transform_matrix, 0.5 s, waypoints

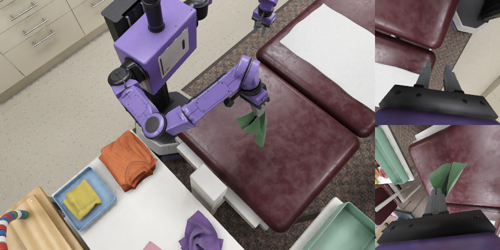R 567 -64 1118, 40 2 -91, -89 25 -39, 2. L 329 407 941, 0 0 -100, -100 0 0, 32. Base. Camera 654 -547 2024, -26 30 -92, 80 60 -4
right matrix: -0.215 -0.889 0.405 0.567 -0.969 0.245 0.022 -0.064 -0.119 -0.387 -0.914 1.118; gripper: 0.002
left matrix: -0.001 -1.000 0.004 0.329 -1.000 0.001 -0.002 0.407 0.002 -0.004 -1.000 0.941; gripper: 0.032
base: 0.000 0.000 0.000

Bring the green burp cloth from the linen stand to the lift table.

right matrix: -0.161 -0.900 0.405 0.611 -0.985 0.175 -0.002 -0.029 -0.069 -0.399 -0.914 1.111; gripper: 0.004
left matrix: -0.001 -1.000 0.004 0.329 -1.000 0.001 -0.003 0.407 0.003 -0.004 -1.000 0.942
